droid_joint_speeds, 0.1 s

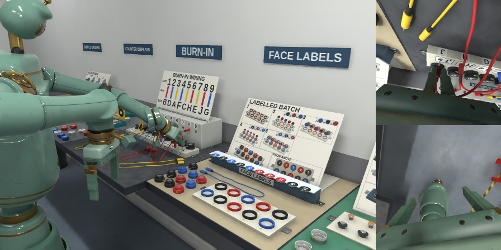R joints 60 98 -59 143 -122 98 -132, 284 -369 157, -1 0 -100, -54 -84 0, 110. L joints 80 14 -94 72 55 -87 -62, 670 114 64, 66 25 -71, -34 94 0, 11. Torso joints 305. Base. Camera 228 -1131 528, 34 90 -28, 93 -36 -1

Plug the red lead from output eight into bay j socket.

[0.00, 0.00, 0.00, 0.00, 0.00, 0.00, 0.00, 0.00, -0.05, -0.02, -0.02, -0.04, -0.06, 0.04, 0.02, 1.00, 0.000, 0.000, 0.000, 0.00]
